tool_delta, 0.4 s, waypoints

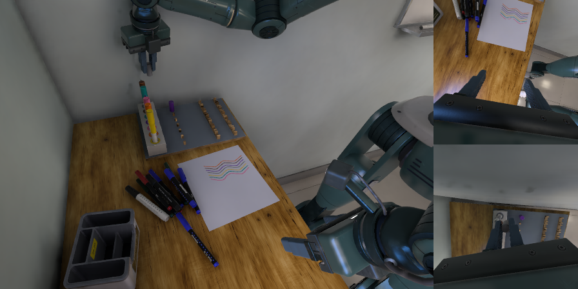R -182 328 643, -15 96 22, 80 -1 61, 15. L 167 370 180, -22 87 45, 90 1 43, 80. Base. Camera 501, 2 70 72, 100 -4 0

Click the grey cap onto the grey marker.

R506477505500501500485 L500500500 B500500500
